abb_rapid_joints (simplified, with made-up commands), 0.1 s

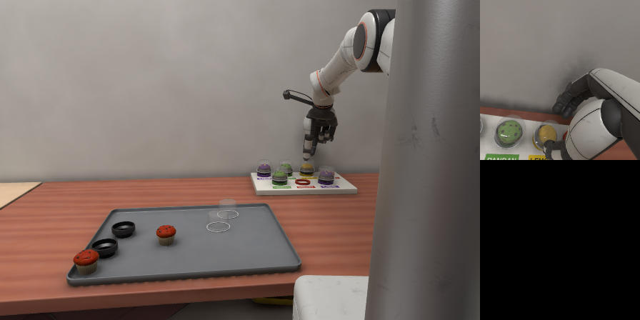R joints -1 60 44 -20 41 16, 953 32 907, 9 11 -99, 96 -28 6, 53, tips 22 29 177, 34 104 178, 9 103 178, -14 58 93, -31 57 82. Torso joints 491. Base. Camera -215 249 1143, 97 2 -22, 3 -100 0
MoveAbsJ [-1.5,60.4,44.2,-20.0,40.6,15.6], v10, fine, tool0;
g_MoveTo 53.1;
Set_thumb [21.6,29.3,177.1];
Set_index [33.7,103.9,178.5];
Set_middle [8.8,103.4,178.3];
Set_ring [-13.9,57.9,92.8];
Set_little [-31.1,56.9,81.7];
Set_torso [490.8];
Set_base [0.0,0.0,0.0];

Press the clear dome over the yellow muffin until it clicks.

MoveAbsJ [-1.5,60.4,44.0,-20.0,40.9,15.4], v20, fine, tool0;
Set_thumb [21.8,29.4,177.1];
Set_index [33.7,104.0,178.4];
Set_middle [8.8,103.5,178.3];
Set_ring [-13.9,57.7,92.9];
Set_little [-30.0,55.9,83.5];
Set_base [0.0,0.1,0.0];
